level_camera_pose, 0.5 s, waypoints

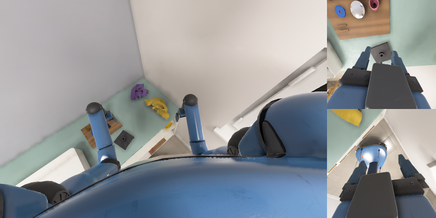R 146 732 344, 0 100 0, 97 0 24, 94. L -384 751 316, -4 100 6, 89 1 45, 61. Base. Camera 934, 0 87 50, 100 0 0
R537683336500600500597500524094 L404688329496600506589501545061 B500500500

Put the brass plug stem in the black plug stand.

L366691328491599510579501561039
